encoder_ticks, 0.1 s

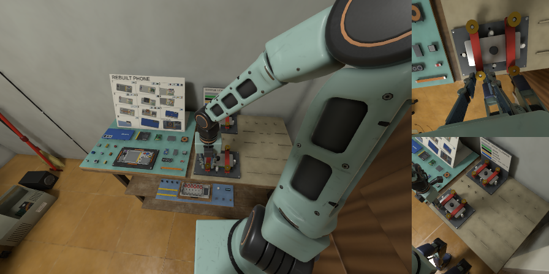R joints 30 20 58 135 -29 37 -131, 333 126 72, 0 0 -100, 1 -100 0, 28. Torso joints 370. Base. Head 0 49. Camera -2 134 639, 66 0 -75, 0 -100 0
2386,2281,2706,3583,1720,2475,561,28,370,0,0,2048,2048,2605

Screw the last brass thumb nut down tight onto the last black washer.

2332,2254,2640,3583,1772,2459,773,22,370,0,0,2048,2048,2605
